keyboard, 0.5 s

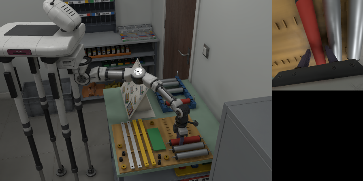R 246 1131 1192, 0 100 0, 18 0 -98, 48. Base. Camera 1169, -1 54 84, 100 2 0

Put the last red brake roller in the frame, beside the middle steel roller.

> f7 x21
